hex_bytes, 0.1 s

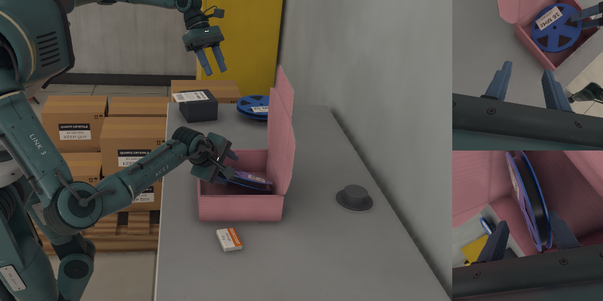R 38 642 1079, 46 66 60, -38 75 -54, 57. L -6 471 1349, 41 79 -46, -74 0 -68, 44. Base. Camera 743, 3 48 88, 100 -5 0

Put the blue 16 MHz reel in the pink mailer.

7FD82D82B7677FC802535800800800800800800990800800800
